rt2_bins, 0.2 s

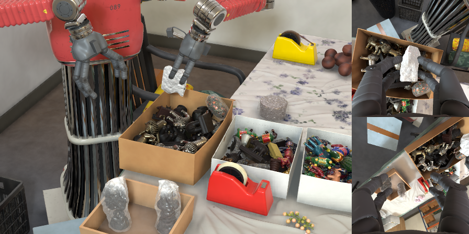R 560 -66 308, 12 32 -94, -38 89 26, 90, tips 18 -55 147, 18 51 147, -18 51 147, -18 -51 147. L 426 187 240, -26 -29 -92, -87 48 10, 28, tips 19 21 146, 18 -23 146, -18 -25 146, -18 23 146. Camera 1972 -308 1042, -82 26 -51, 29 96 2

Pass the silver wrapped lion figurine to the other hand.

0 126 135 130 144 117 146 105 128 132 128 128 123 128 128 123 128 128 133 128 144 123 132 104 137 136 228 128 128 128 128 128 128 128 128 128 128 128 128
